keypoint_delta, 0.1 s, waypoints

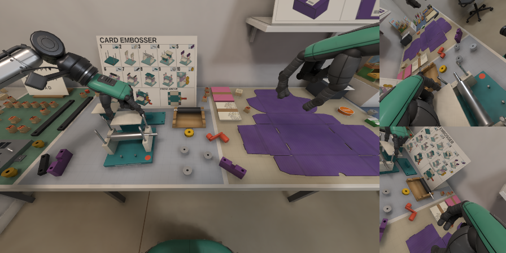R 227 153 231, 0 100 0, -49 0 87, 36, tips 15 21 124, 24 72 125, 6 72 125, -10 41 66, -21 39 60. L -207 281 316, 1 100 0, -100 1 -8, 63, tips 15 6 124, 15 -99 125, 6 -45 63, -10 -42 56, -22 -42 51. Base. Head 0 32. Camera 386, 0 72 69, 100 0 0

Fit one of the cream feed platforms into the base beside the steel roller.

R500500500503500495498500503t500500500i500500501m500500500r500500499l500500500 L499503500516499502487499500t501469501i501531501m500500501r500500500l501500500 B500501500 E501500
